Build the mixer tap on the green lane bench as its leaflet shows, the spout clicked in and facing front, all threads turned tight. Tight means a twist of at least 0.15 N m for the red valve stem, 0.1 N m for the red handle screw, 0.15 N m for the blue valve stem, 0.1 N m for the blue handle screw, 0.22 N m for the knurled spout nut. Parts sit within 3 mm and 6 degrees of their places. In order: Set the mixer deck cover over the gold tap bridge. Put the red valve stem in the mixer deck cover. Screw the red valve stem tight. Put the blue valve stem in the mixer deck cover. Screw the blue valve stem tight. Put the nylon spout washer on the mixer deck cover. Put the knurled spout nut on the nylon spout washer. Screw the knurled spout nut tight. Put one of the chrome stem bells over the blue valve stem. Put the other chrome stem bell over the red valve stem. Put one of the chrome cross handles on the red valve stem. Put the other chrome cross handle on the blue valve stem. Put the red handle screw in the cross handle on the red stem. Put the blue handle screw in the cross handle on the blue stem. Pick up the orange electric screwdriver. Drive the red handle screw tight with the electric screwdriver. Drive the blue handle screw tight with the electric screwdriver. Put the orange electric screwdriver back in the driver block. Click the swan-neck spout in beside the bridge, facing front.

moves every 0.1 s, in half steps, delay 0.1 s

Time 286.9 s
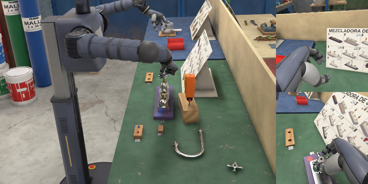C526 R522680672470591530571500571009t515530624i516563625m507545563r490543556l478542551e500609567 L524639762519587454408500461038t515479624i523426625m506427626r490459566l479461560e415616791

R499508499
R500508500
R500506500
hold
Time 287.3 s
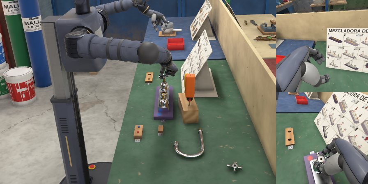C526 R522681672470590530571500571009t516530624i516563625m507545563r490543556l478542551e500610567 L524638762519587454408500461038t515479624i523426625m506427626r490459566l479461560e415616791

Rt500513496
hold
R500502500
hold
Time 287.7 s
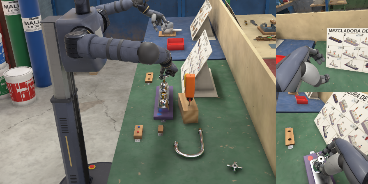C526 R522681672470591530571500571008t516531624i516563625m507545563r490543556l478542551e500610567 L524638762519587454408500461038t515479624i523426625m506427626r490459566l479461560e415616791

R500504500
R500506500
hold
hold
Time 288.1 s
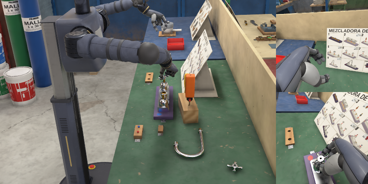C526 R522682672470591530571500571008t515531624i515563625m507545563r490543556l478542551e500611567 L524638762519587454408500461038t515479624i523426625m506427626r490459566l479461560e415616791

hold
hold
R500502500
R500506500
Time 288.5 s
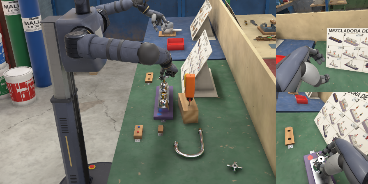C526 R522682672470591530571500571008t515531624i515563625m507545563r490543556l478542551e500611567 L524638762519587454408500461038t515479624i523426625m506427626r490459566l479461560e415616791

R500510500
R500512500
hold
hold
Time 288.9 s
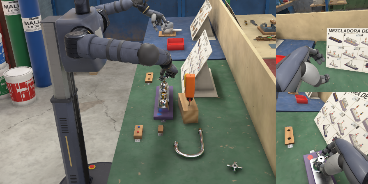C526 R522684672470591530571500571008t515531624i516563625m507545563r490543556l478542551e500612567 L524638762520587454408500461038t515479624i523426625m506427626r490459566l479461560e415616791

hold
Rt500506498i501494498
Rt501500500i500500501
Rt500499500i500502500
Rt500498500i500503500
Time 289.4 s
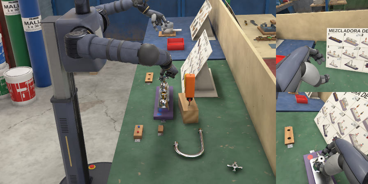C526 R522684672470591530571500571009t515530624i516563625m507545563r490543556l478542551e500612567 L524638762519587454408500461038t515479624i523426625m506427626r490459566l479461560e415616791

Rt500496500i500503499
Rt500493500i500507500m500499503r500499502l500499501
Rt500493500i500507500m500499507r500496504l501497503
Ri500504500m500498507r500499505l501498505
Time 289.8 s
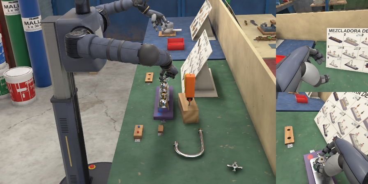C526 R522684672470591530571500571016t515526624i515568625m507545563r490543556l478541551e500612568 L524638762519587454408500461038t515479624i523426625m506427626r490459566l479461560e415616791

Rt500498500i500501500m500500506r500499503
Rm499500505r500501505l500500502
Rl500501503
hold
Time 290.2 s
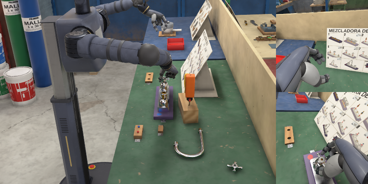C526 R522684672470591530571500571022t515521624i515572625m506543572r490541561l479539556e500612568 L524639762519587454408500461038t515479624i523426625m506427626r490459566l479461560e415616791

Rm500500501r500500502l500500503
hold
Rr500499501
R500494500r500499501
R500482500l501500501e501482501
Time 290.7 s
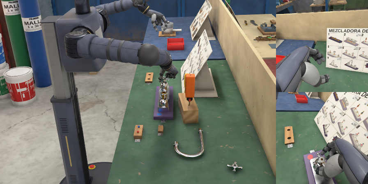C526 R522684672470591530571500571022t515521624i516572625m506543574r490541565l478539559e500612568 L524639762519587454408500461038t515479624i523426625m506427626r490459566l479461560e415616791

R500474497
R500476494
R504478479500504500500t500496500i499504500
R511478455500510500500
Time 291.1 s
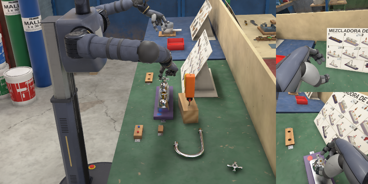C526 R522680672470591530571500571022t515521624i516572625m506543574r490540566l479539560e500609567 L524639762519587454408500461038t515479624i523426625m506427626r490459566l479461560e415616791

R509480425501518501500
R504488395503526503500
R495496376506534503500e425504394
R484500367506536503500e407508387
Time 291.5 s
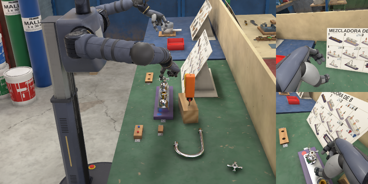C526 R524676657474590535579500561027t515517624i515576625m506543574r490540566l479539560e492607553 L524639762519587454408500461038t515479624i523426625m506427626r490459566l479461560e415616791

R477502366504538504500e391514397
R477502366504538504500e378514404
R477500366504538501500e369508417
R476500367504540501500e363504431
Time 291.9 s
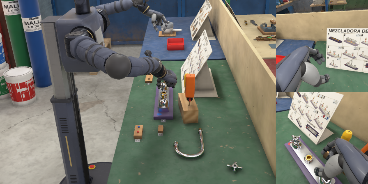C526 R520676628483588545593500536027t515517624i515576625m506543574r490540566l479539560e469609530 L524638762519587454408500461038t515479624i523426625m506427626r490459566l479461560e415616791

R474502366504540501500
R474502366504538501500
R478500367504538501500
R487500370506538503500
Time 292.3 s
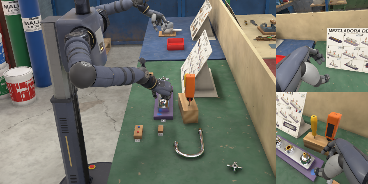C526 R515676599497586551600499507027t515517624i515576625m506543574r490540566l479539560e438610518 L524638762519587454408500461038t515479624i523426625m506427626r490459566l479461560e415616791

R505502377504540501500
R530502384506540500500
R555502392504538499500
R576502396504538499500
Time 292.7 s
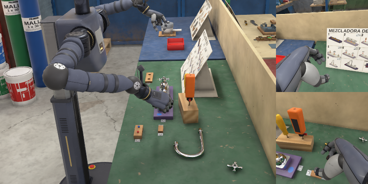C526 R516676573512584553598500478027t515517624i515576625m506543574r490540566l479539560e419610517 L524638762520587454408500461038t515479624i523426625m506427626r490459566l479461560e415616791

R588500401504540499500
R591500401504540499500
R591500404503540497500
R591498404504540496500e565496502
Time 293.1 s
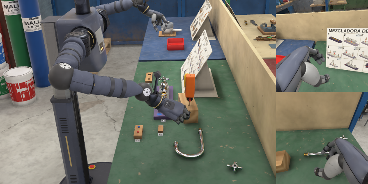C526 R533676550528582550587501451028t515517624i515576625m506543574r490540566l479539560e426610517 L524638762519587454408500461038t515479624i523426625m506427626r490459566l479461560e415616791

R591500404504540496500
R592498403501542496500
R588506407501540496500
R584510411501538496500
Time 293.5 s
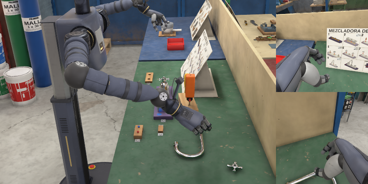C526 R553676529544579542569501428028t515517624i515576625m506543574r490540566l479539560e440610519 L524638762520587454408500461038t515479624i523426625m506427626r490459566l479461560e415616791

R568524418501532496500
R553542429500526497500e567524526
R536556440501522499500e557526528
R523560450500516497500e547532526
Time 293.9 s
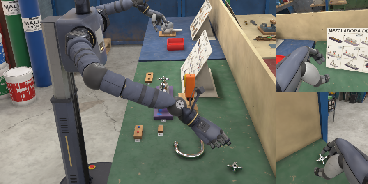C526 R567682510554577532550500414028t515517624i515576625m506543574r490540566l479539560e455614523 L524639762519587454408500461038t515479624i523426625m506427626r490459566l479461560e415616791

R514552463499512499500
R508538477500508500500
R506520489
R503508497
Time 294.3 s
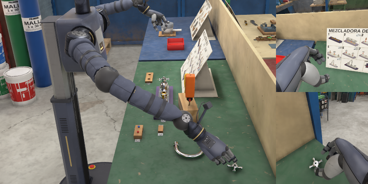C526 R571692502558577528542501409028t515517624i515576625m506543574r490540566l479539560e463620528 L524638762519587454408500461038t515479624i523426625m506427626r490459566l479461560e415616791

hold
hold
R506508503
R510518507
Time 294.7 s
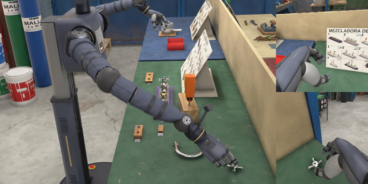C526 R571693501558577527542501409028t515517624i515576625m506543574r490540566l479539560e464621528 L524638762519587454408500461038t515479624i523426625m506427626r490459566l479461560e415616791

R516532510
R520540511499500499500
R520542511499498499500
R516538507
